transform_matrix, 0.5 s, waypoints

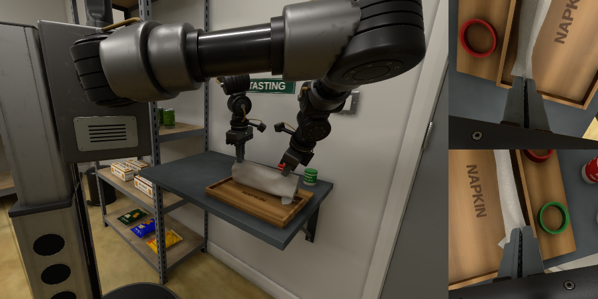R 546 -195 123, 13 51 -85, 85 38 36, 2. L 472 -26 124, 11 4 -99, -91 -41 -12, 2. Base. Camera 71 -685 377, 43 86 -27, 90 -44 3
right matrix: -0.507 0.853 0.129 0.546 0.773 0.383 0.505 -0.195 0.381 0.356 -0.853 0.123; gripper: 0.002
left matrix: 0.409 -0.906 0.107 0.472 -0.913 -0.407 0.045 -0.026 0.003 -0.116 -0.993 0.124; gripper: 0.002
base: 0.000 0.000 0.000

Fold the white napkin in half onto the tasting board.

right matrix: -0.462 0.886 0.041 0.601 0.796 0.394 0.459 -0.170 0.391 0.244 -0.888 0.162; gripper: 0.001
left matrix: 0.409 -0.910 0.069 0.527 -0.912 -0.408 0.031 -0.002 0.000 -0.076 -0.997 0.164; gripper: 0.003
